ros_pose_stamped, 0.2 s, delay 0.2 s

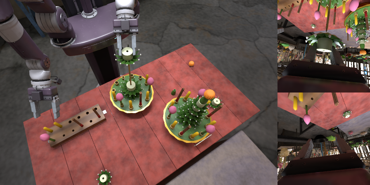R 390 -392 1069, 63 -38 -68, 52 85 0, 76. L 377 20 1215, 65 -34 -68, 47 88 1, 45. Base. Camera 766 -149 1662, -40 23 -89, 50 86 0
right_pose: {position: {x: 0.3896, y: -0.3918, z: 1.0694}, orientation: {x: 0.250, y: 0.881, z: -0.108, w: 0.387}}
right_gripper: {position: 0.0756}
left_pose: {position: {x: 0.3774, y: 0.0201, z: 1.2147}, orientation: {x: 0.226, y: 0.888, z: -0.094, w: 0.389}}
left_gripper: {position: 0.0450}
base: {forward: 0.0000, left: 0.0000, turn_left: 0.000}

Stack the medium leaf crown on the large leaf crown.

right_pose: {position: {x: 0.3894, y: -0.3918, z: 1.0695}, orientation: {x: 0.250, y: 0.881, z: -0.109, w: 0.387}}
left_pose: {position: {x: 0.3784, y: 0.0204, z: 1.2011}, orientation: {x: 0.226, y: 0.888, z: -0.094, w: 0.389}}
left_gripper: {position: 0.0353}
base: {forward: 0.0001, left: 0.0001, turn_left: 0.000}
